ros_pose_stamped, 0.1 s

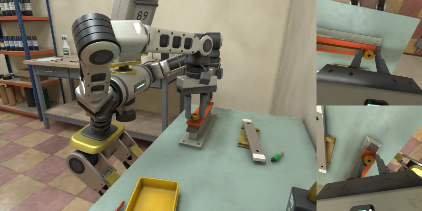R 368 -160 947, 0 0 -100, -81 -59 0, 37. L 386 29 947, 0 0 -100, 16 99 0, 37. Base. Camera 466 -777 1197, -32 89 -34, 94 33 -1
right_pose: {position: {x: 0.3681, y: -0.1604, z: 0.9466}, orientation: {x: -0.892, y: 0.451, z: 0.002, w: 0.001}}
right_gripper: {position: 0.0370}
left_pose: {position: {x: 0.3861, y: 0.0288, z: 0.9466}, orientation: {x: 0.080, y: 0.997, z: 0.000, w: 0.001}}
left_gripper: {position: 0.0371}
base: {forward: 0.0000, left: 0.0000, turn_left: 0.000}

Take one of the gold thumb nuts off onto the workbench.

right_pose: {position: {x: 0.3680, y: -0.1604, z: 0.9468}, orientation: {x: -0.893, y: 0.451, z: 0.002, w: 0.001}}
left_pose: {position: {x: 0.3860, y: 0.0288, z: 0.9467}, orientation: {x: 0.080, y: 0.997, z: -0.001, w: 0.001}}
